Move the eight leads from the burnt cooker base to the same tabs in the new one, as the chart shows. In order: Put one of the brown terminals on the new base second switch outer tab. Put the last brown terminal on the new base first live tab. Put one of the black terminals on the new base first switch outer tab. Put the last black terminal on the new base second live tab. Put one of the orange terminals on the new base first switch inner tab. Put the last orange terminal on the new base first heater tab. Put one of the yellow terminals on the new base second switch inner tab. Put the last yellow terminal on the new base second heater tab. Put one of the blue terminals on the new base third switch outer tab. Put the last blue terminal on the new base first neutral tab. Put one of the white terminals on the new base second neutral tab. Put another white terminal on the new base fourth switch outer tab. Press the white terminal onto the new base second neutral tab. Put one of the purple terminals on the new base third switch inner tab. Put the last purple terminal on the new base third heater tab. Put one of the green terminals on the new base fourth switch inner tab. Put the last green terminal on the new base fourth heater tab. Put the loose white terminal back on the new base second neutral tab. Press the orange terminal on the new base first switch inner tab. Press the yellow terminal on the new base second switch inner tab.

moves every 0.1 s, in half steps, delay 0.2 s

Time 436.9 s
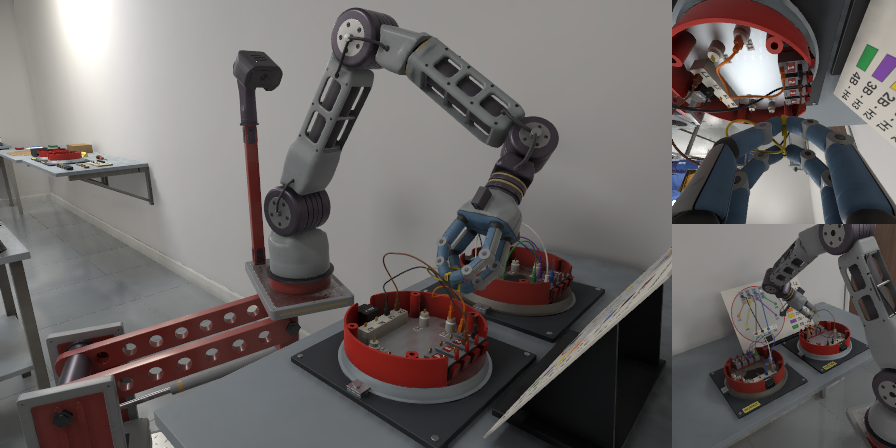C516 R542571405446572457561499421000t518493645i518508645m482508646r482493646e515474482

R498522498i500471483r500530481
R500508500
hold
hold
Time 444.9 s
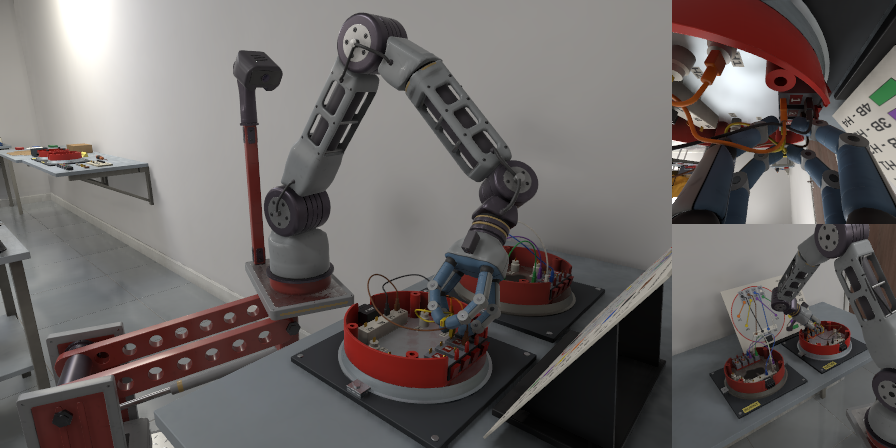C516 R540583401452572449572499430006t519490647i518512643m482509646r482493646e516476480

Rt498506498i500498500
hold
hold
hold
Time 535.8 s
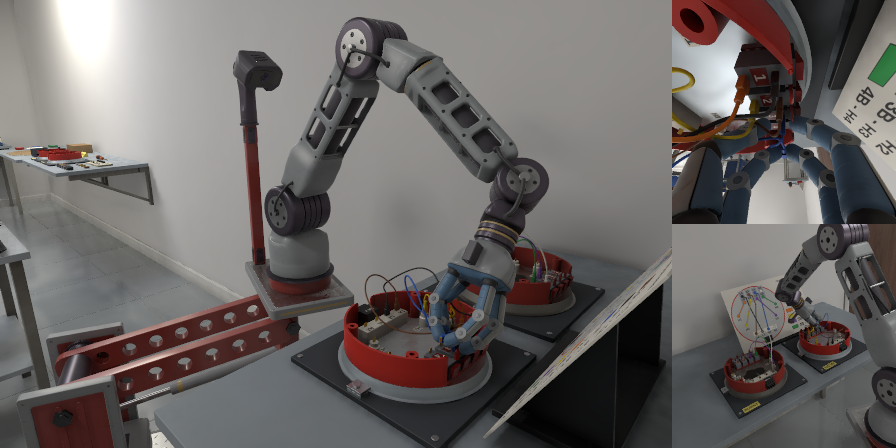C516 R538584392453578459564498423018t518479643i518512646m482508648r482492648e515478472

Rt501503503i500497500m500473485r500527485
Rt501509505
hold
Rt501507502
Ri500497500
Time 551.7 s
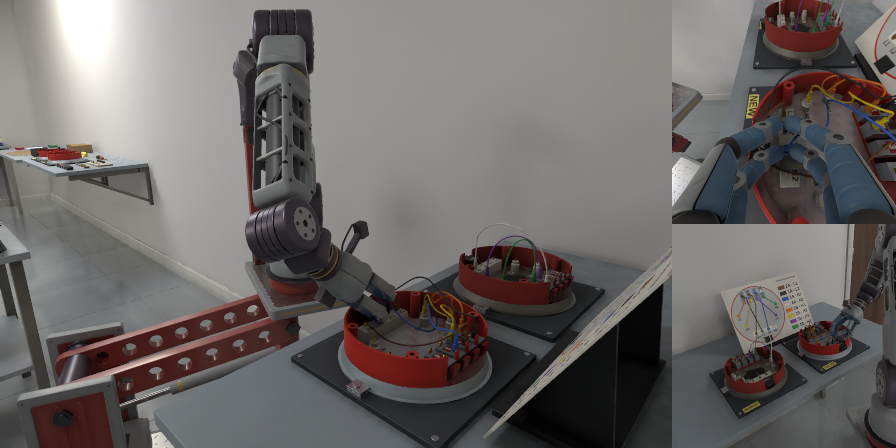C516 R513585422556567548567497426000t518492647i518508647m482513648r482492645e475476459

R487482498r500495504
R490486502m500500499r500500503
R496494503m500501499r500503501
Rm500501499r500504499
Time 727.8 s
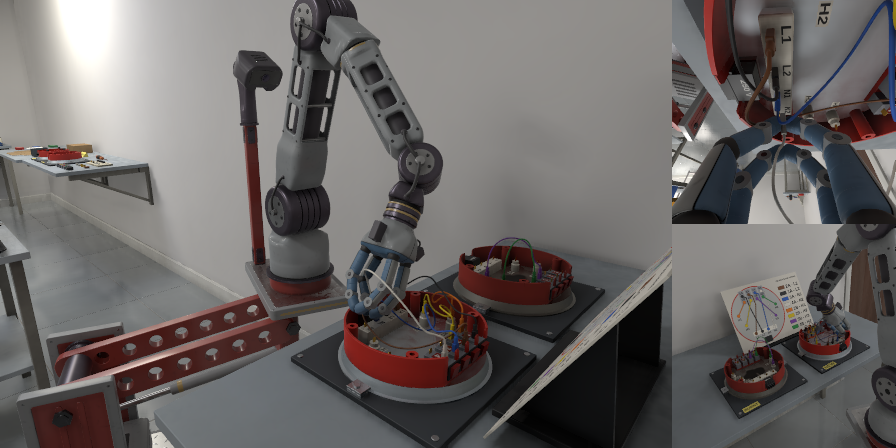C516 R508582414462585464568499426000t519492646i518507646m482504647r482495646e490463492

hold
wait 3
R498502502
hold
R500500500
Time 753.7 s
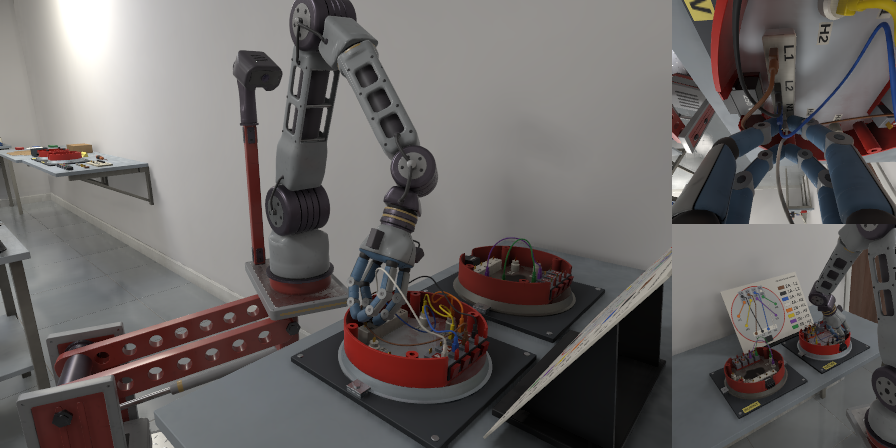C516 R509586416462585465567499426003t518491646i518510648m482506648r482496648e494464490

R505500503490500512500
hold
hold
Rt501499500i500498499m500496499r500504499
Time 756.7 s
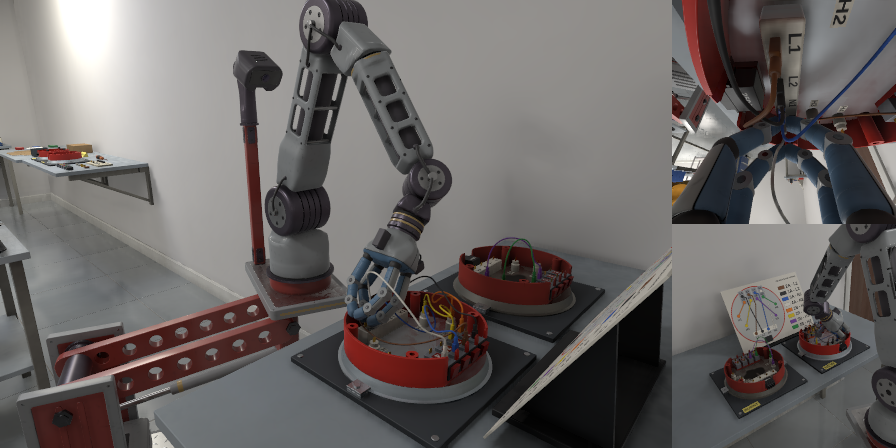C516 R507586416453577457567500426000t518492646i518508646m482506647r482496647e497465489

R498500498
hold
hold
R500500500
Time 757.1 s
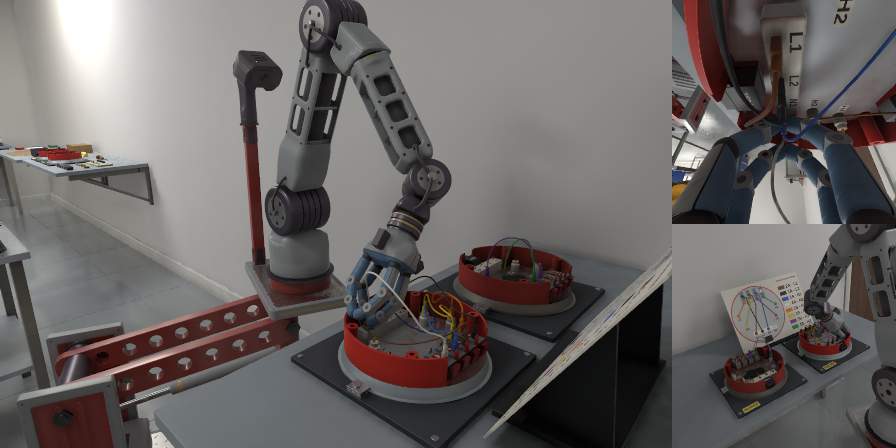C516 R507586415453577457567500426000t518492646i518508646m482506647r482496647e497465489

hold
R500496500t500523487i500466478m500464475r500536474
R500492502t500524485i500464476m500462473r500538472
R500490500i500464475
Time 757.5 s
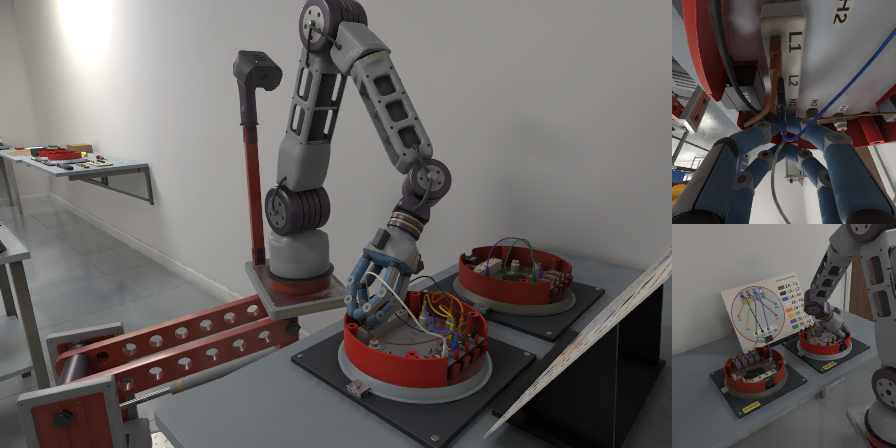C516 R507586415453577457567500426000t518492646i518508646m482506647r482496647e497465489

R497492496t500524485
R493494493
R491496493
R493498495
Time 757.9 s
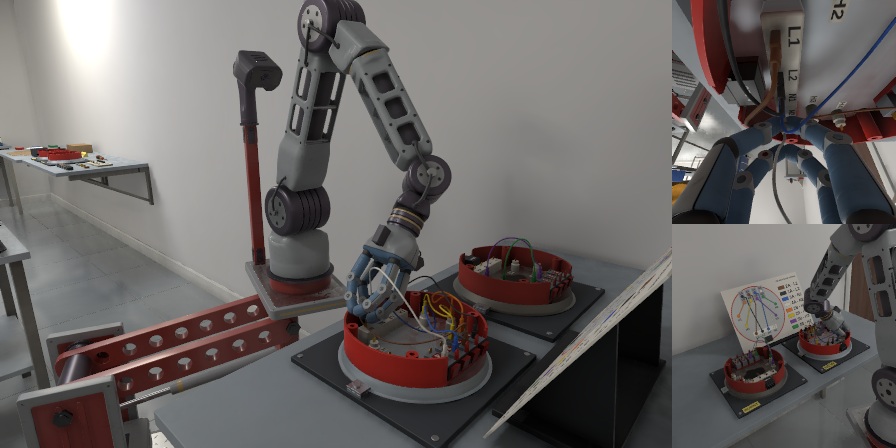C516 R507584415453577457567500426000t518493645i518508646m482506647r482496647e496465490

hold
hold
hold
R500504498
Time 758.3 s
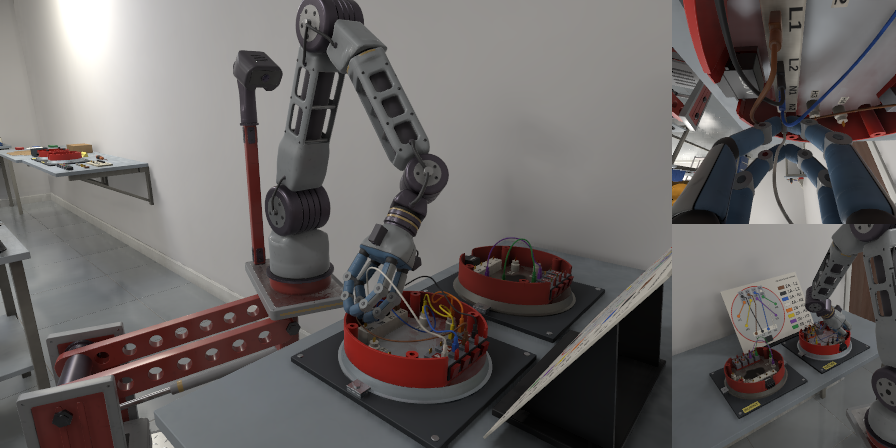C516 R506584414453577457567500426000t518493645i518508646m482506647r482496647e495465490

hold
R500504500
R498504500
R500504500
hold
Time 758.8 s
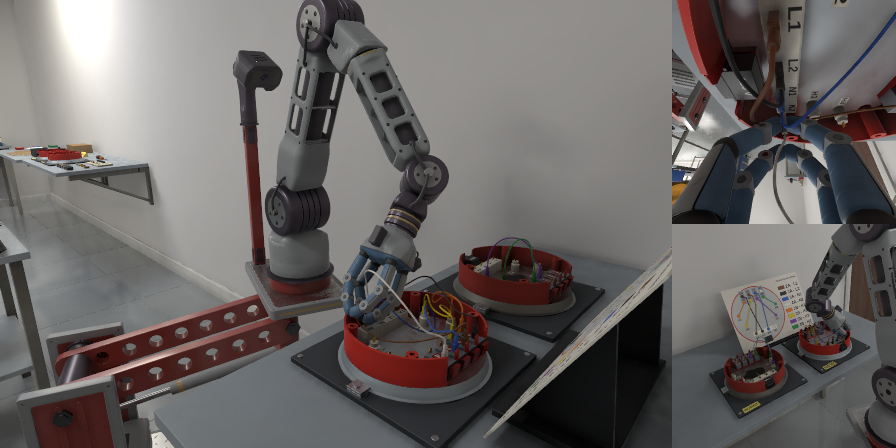C516 R506585414453577457567500426000t518493645i518508646m482506647r482496647e496465489

R500502500
hold
hold
hold
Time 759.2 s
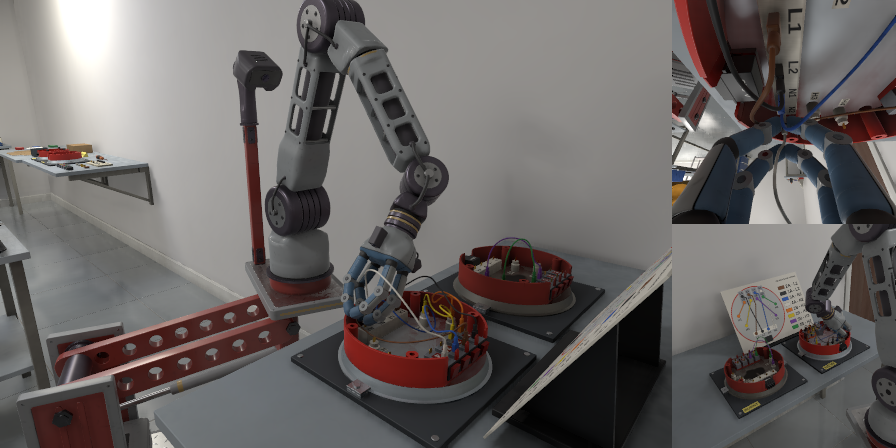C516 R506585414453577457567500426000t518493645i518508646m482506647r482496647e496465489

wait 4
R500502498
R498502498
R496500501
R496500503
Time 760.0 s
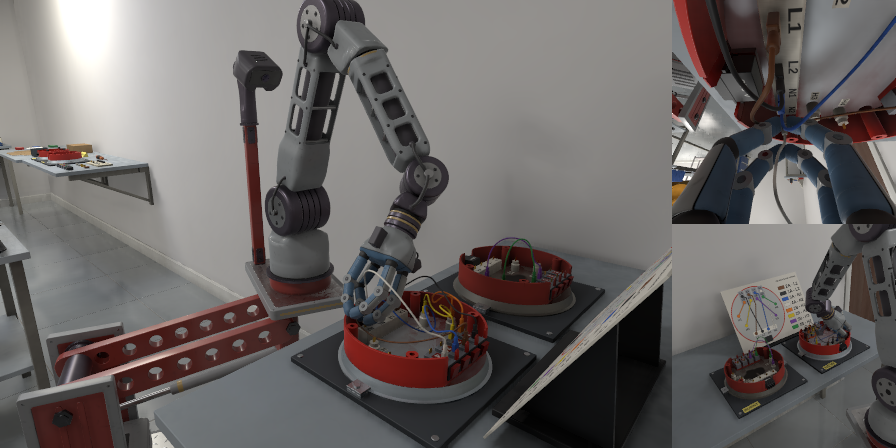C516 R506585414453577457567500426000t518493645i518508646m482506647r482496647e496465489

hold
hold
hold
R500500500
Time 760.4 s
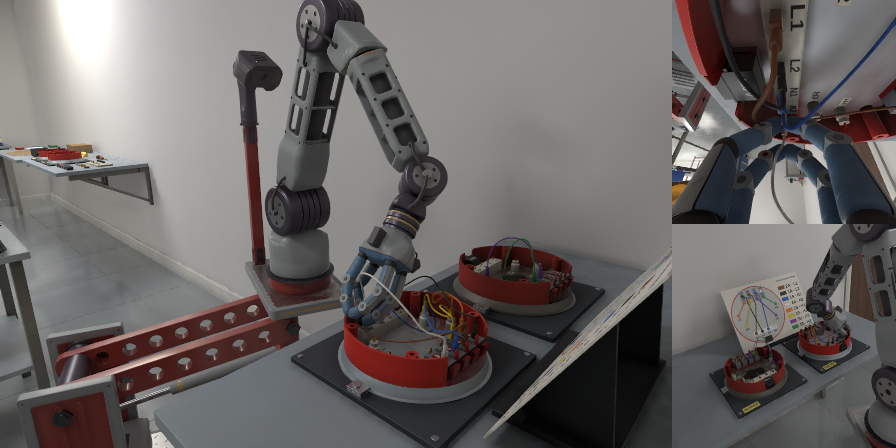C516 R505585414453577457567499426000t519493645i518508646m482506647r482496647e495465489

R500500498
R498500498
R498502498
hold
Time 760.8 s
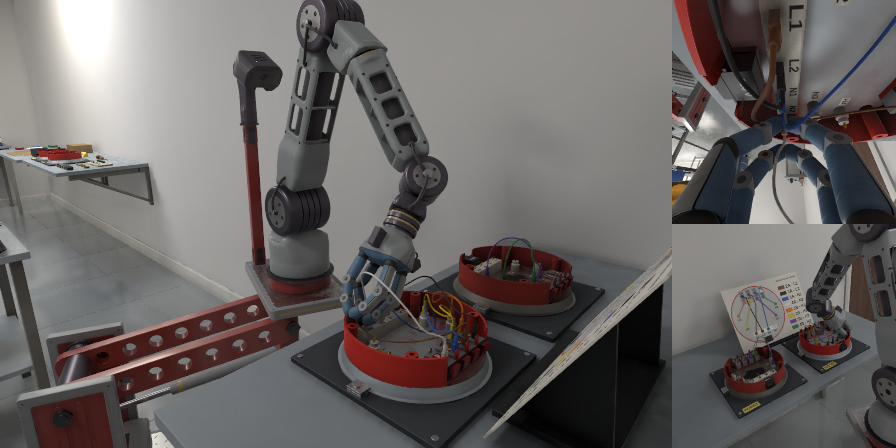C516 R505585414453577457567500426000t519493645i518508646m482506647r482496647e495465489

hold
hold
R500502500
R502502502
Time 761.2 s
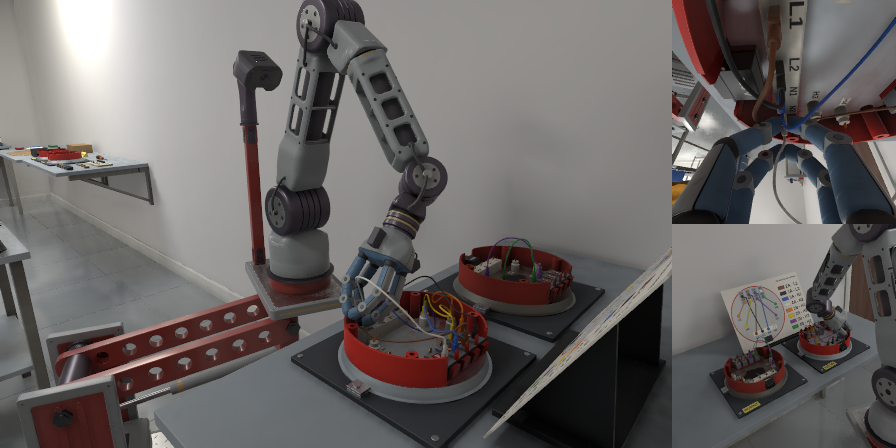C516 R505585414453577457567500426000t519493645i518508646m482506647r482496647e495465489

hold
R502502502
hold
hold
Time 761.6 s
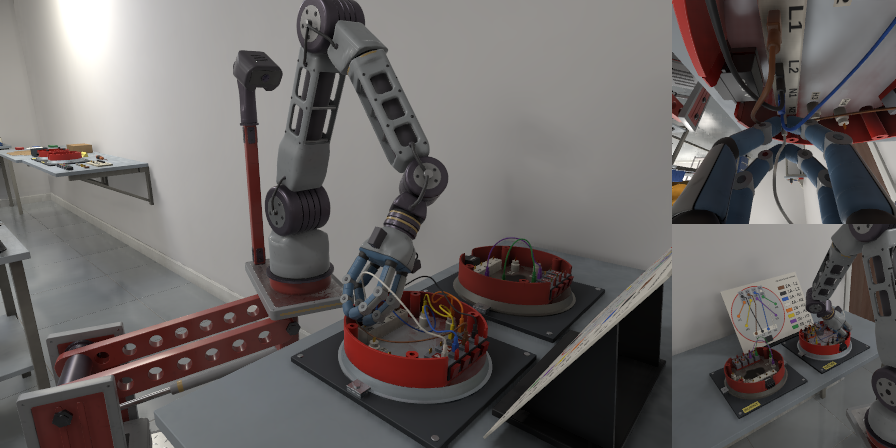C516 R505585414453577457567500426000t518493645i518508646m482506647r482496647e496465489

hold
R500500502
R502500502
R502502502
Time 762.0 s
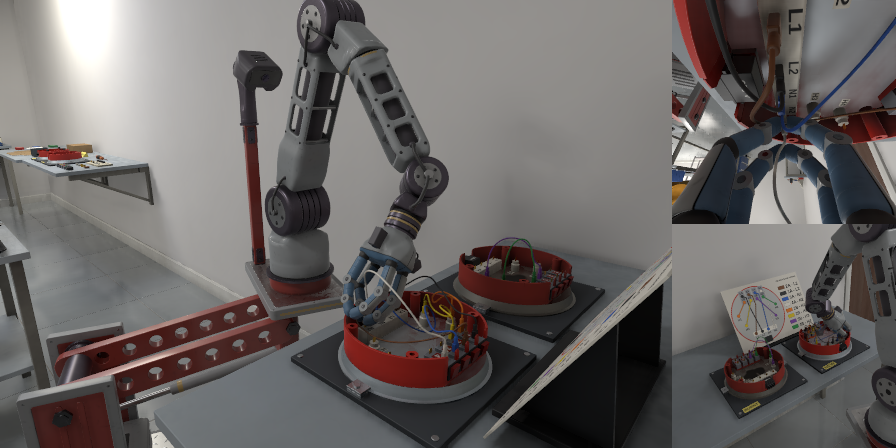C516 R506585414453577457567500426000t518493645i518508646m482506647r482496647e496465489

R502502502
hold
hold
hold
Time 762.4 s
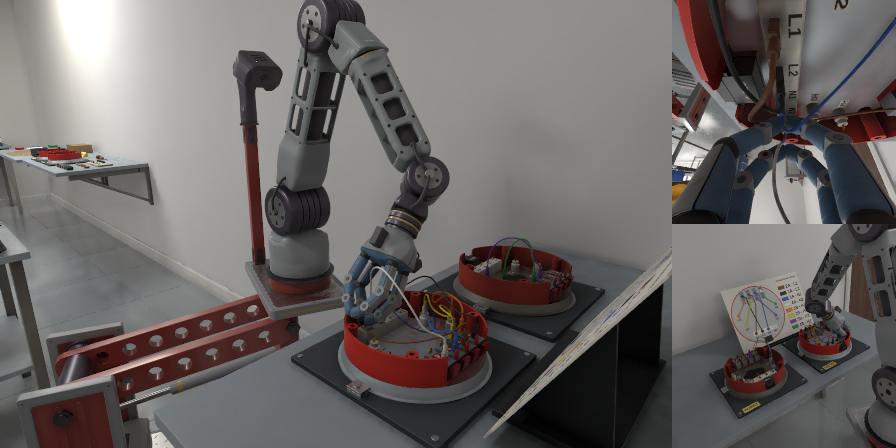C516 R506585415453577457567500426000t518493645i518508646m482506647r482496647e496465489

R500496500
R498494500
R498494498
R495498497
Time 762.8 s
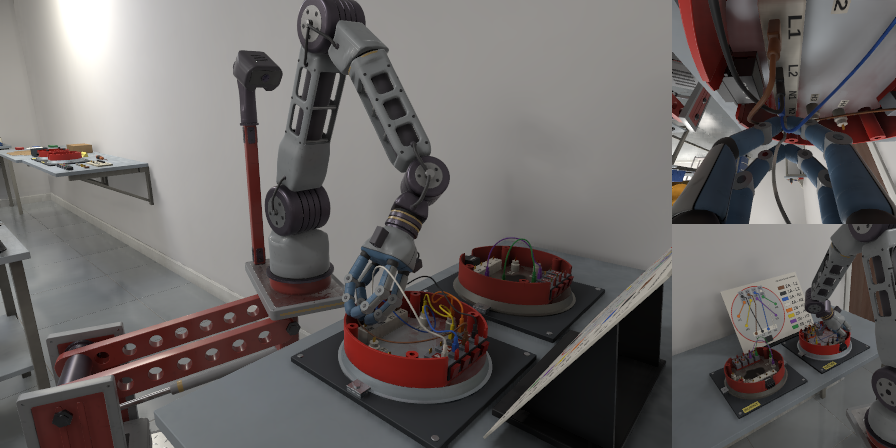C516 R506584415453577457567500426000t518493645i518508646m482506647r482496647e495465490

hold
hold
hold
R500502498
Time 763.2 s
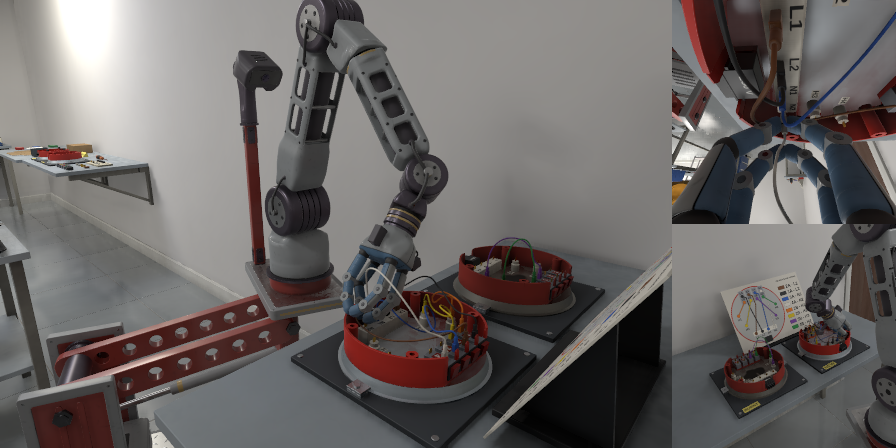C516 R505584414453577457567500426000t518493645i518508646m482506647r482496647e495465490

R500504498
R500504498
R500504498
R500502500
R498502502
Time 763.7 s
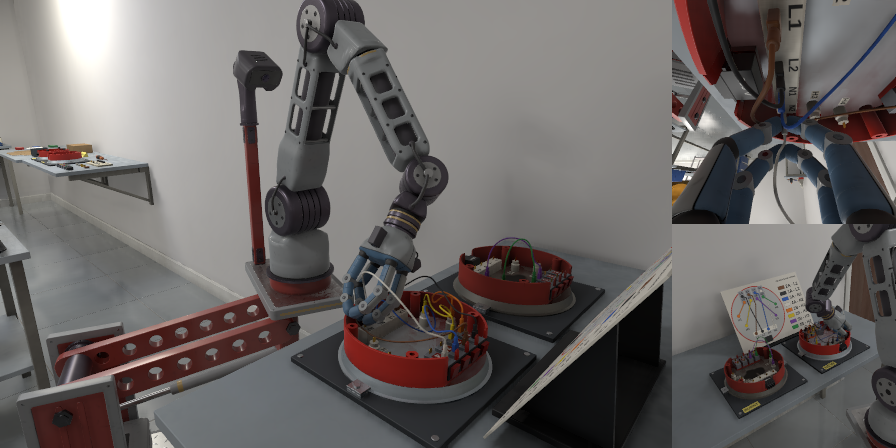C516 R505585414453577457567500426000t518493645i518508646m482506647r482496647e496465489

hold
R500504500
hold
hold
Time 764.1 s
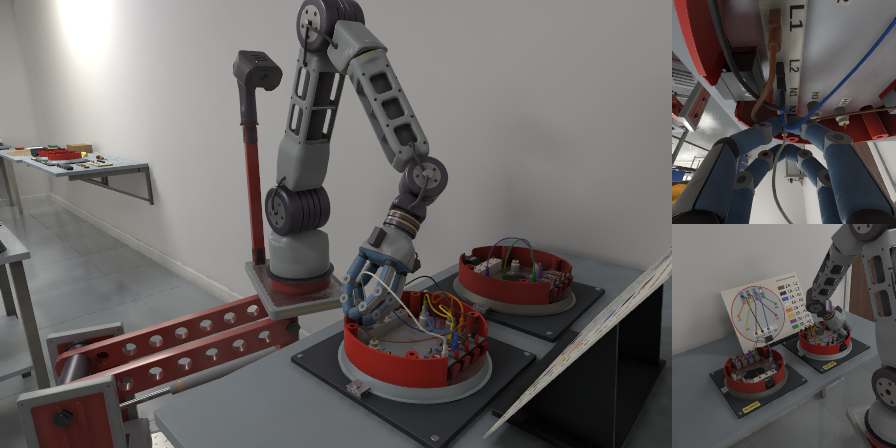C516 R505585414453577457567499426000t518493645i518508646m482506647r482496647e496465489

hold
R500496500
R500492500
R498494498
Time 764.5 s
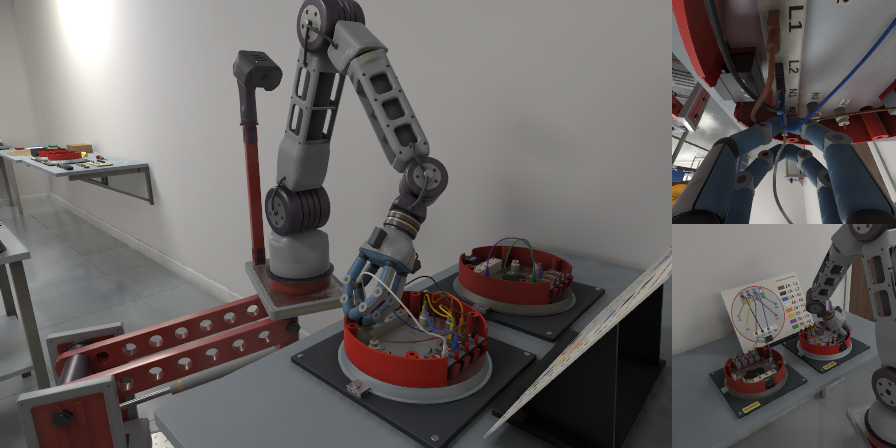C516 R505585414453577457567500426000t518493645i518508646m482506647r482496647e495465489

R497498496
R497502496
R498506498
hold
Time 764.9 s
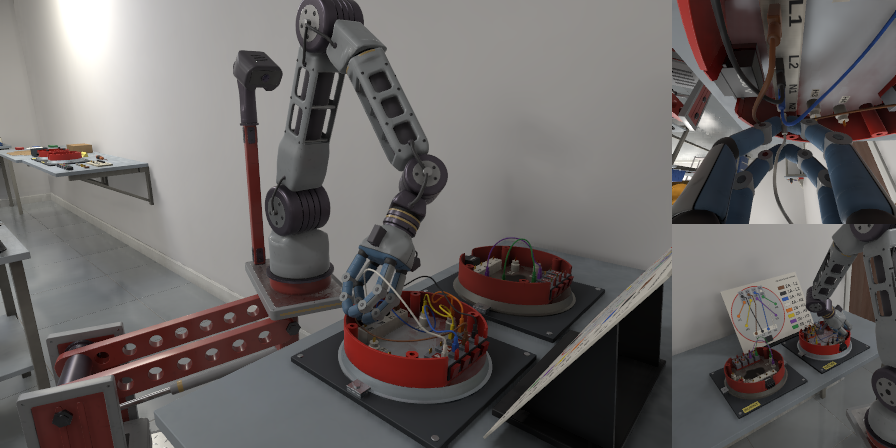C516 R505584414453577457567500426000t518493645i518508646m482506647r482496647e495465489

R502504500
R500502500
hold
R500502502
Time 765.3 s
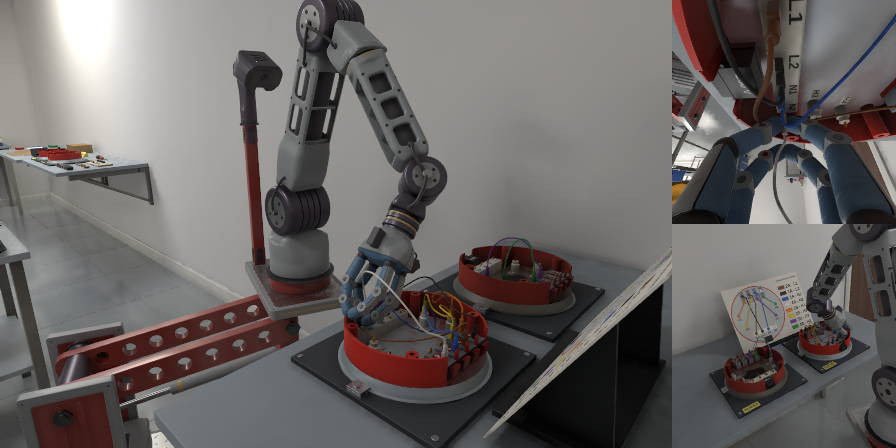C516 R505585413453577457567500426000t518493645i518508646m482506647r482496647e495465489

hold
hold
R500502500
hold
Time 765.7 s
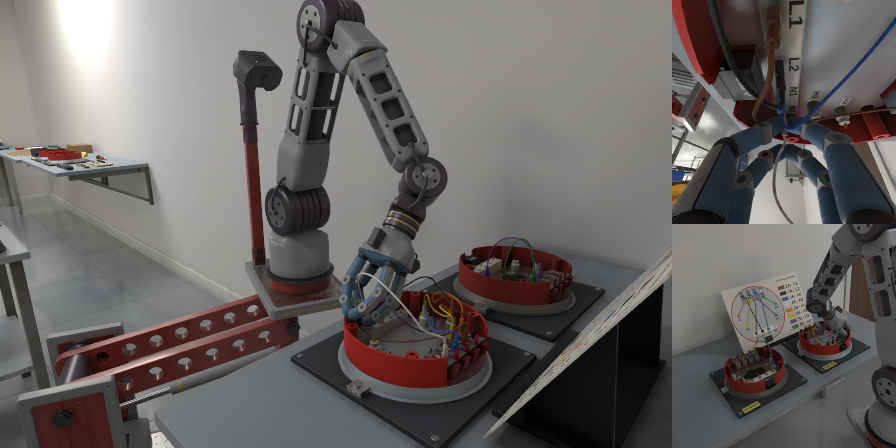C516 R505585414453577457567500426000t518493645i518508646m482506647r482496647e496465489

hold
R502502500
R502502502
R505502503
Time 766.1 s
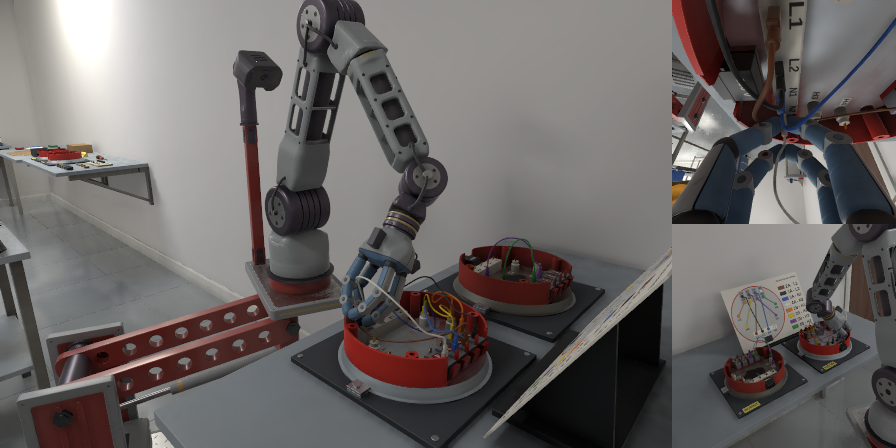C516 R505585414453577457567500426000t518493645i518508646m482506647r482496647e496465489

hold
R502504502
hold
hold
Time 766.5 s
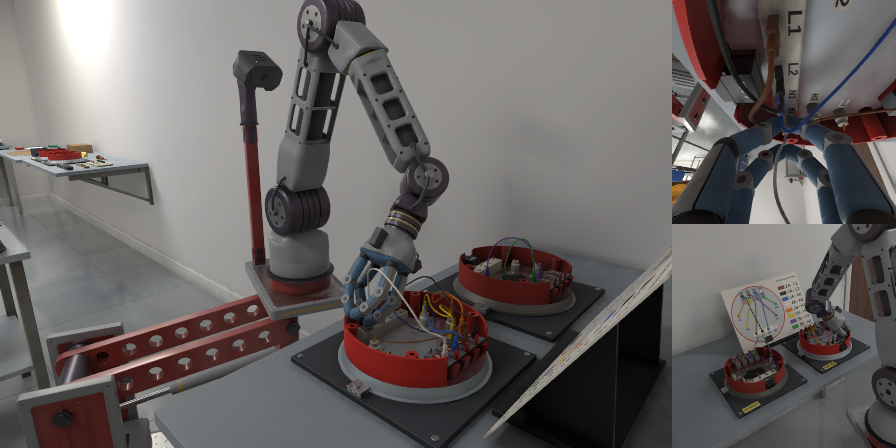C516 R506585414453577457567500426000t518493645i518508646m482506647r482496647e496465489

R500504500
hold
hold
R500496500
R500492500
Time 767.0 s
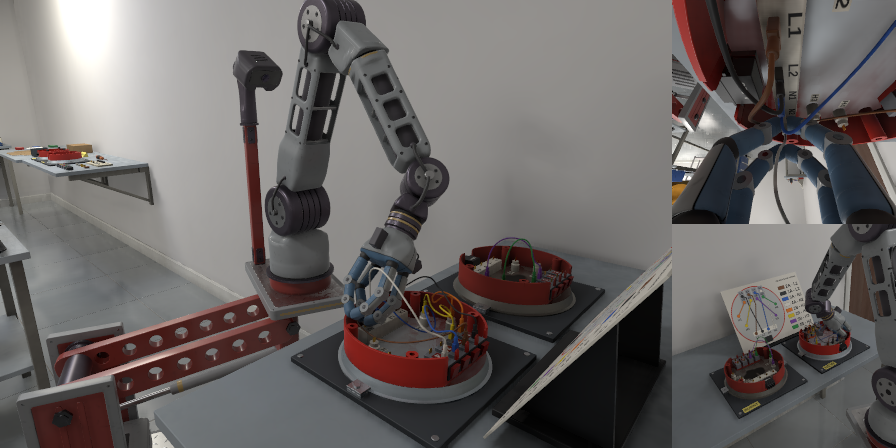C516 R506585414453577457567500426000t518493645i518508646m482506647r482496647e496465489

R500492500
hold
R495498497
R493498495
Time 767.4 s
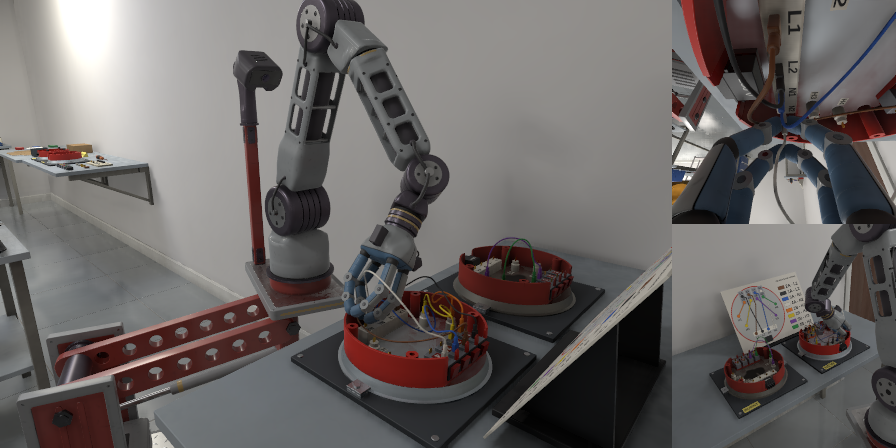C516 R506584414453577457567500426000t518493645i518508646m482506647r482496647e495465490

R495500497
R500504498
hold
hold
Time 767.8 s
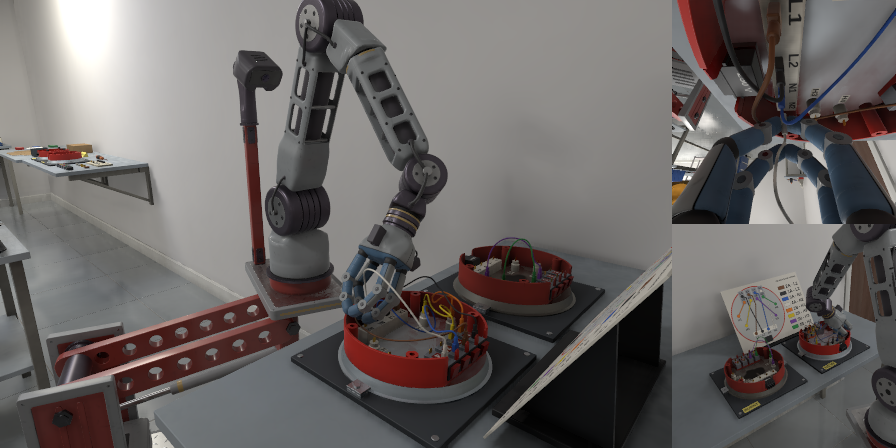C516 R505584414453577457567500426000t518493645i518508646m482506647r482496647e495465489

hold
R500502500
R498502502
R498504502
hold
R502502498
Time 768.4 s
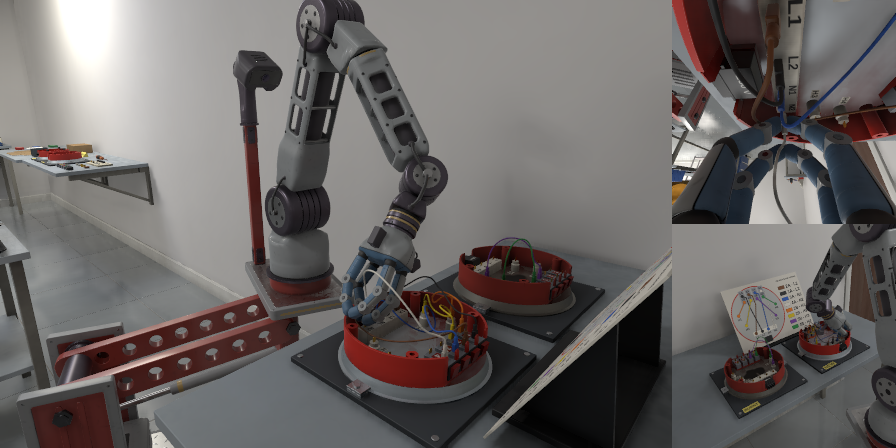C516 R505585414453577457567500426000t518493645i518508646m482506647r482496647e495465489

R501500496
R500502498
hold
R498502502
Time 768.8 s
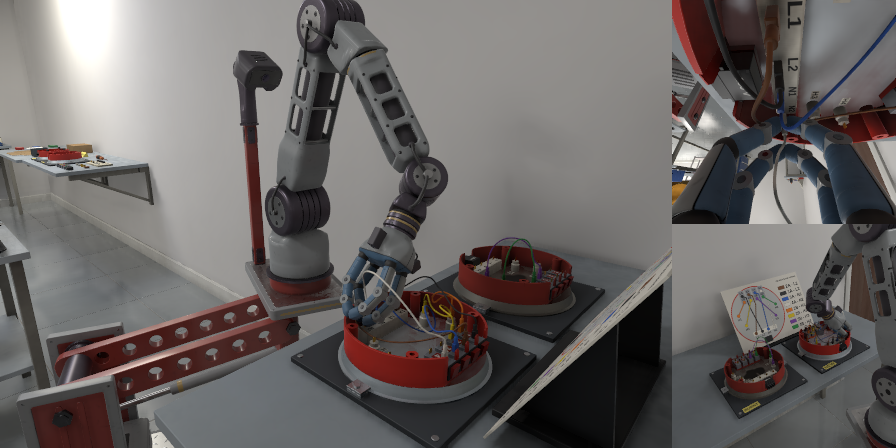C516 R505585413453577457567500426000t518493645i518508646m482506647r482496647e496465489

hold
R500500500
hold
hold
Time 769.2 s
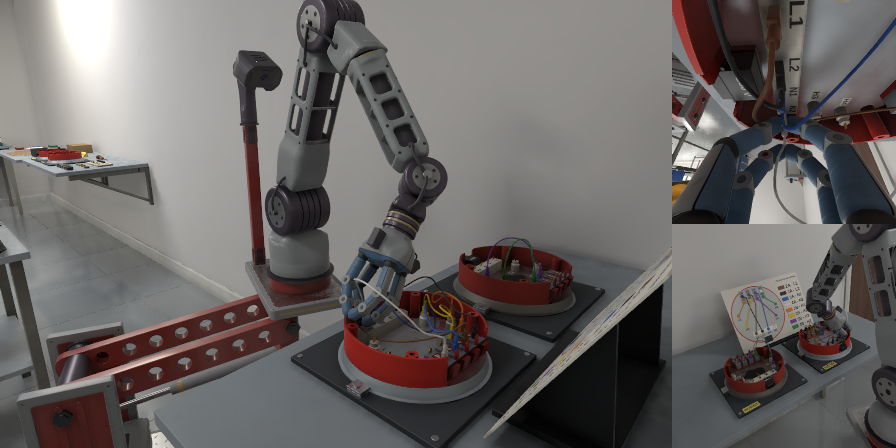C516 R505585414453577457567500426000t518493645i518508646m482506647r482496647e496465489

R502500502
hold
R502502502
R502504502
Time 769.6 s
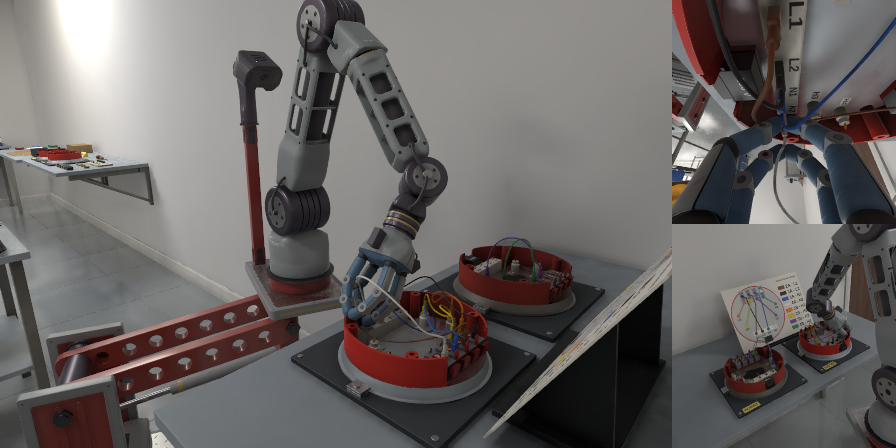C516 R505585414453577457567500426000t518493645i518508646m482506647r482496647e496465489

R502504502
R500506500
R500508500
R500508500
